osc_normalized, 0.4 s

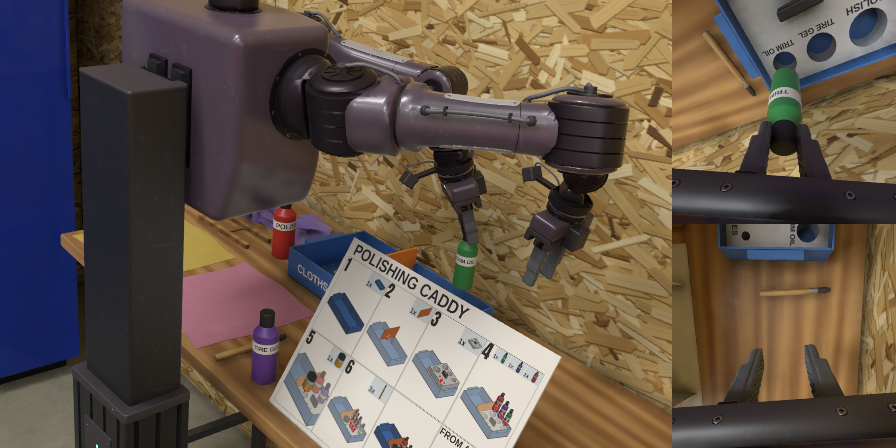R 472 -313 221, 0 21 -98, 100 0 0, 40. L 525 -122 207, 28 -20 -94, 57 82 0, 24. Base. Camera -707 -1033 846, 64 66 -39, 74 -67 8

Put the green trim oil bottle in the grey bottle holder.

[0.000, 0.002, 0.001, 0.000, 0.000, 0.000, 0.28, -0.003, -0.035, -0.220, 0.000, 0.000, 0.000, 1.00, 0.000, 0.000, 0.000]
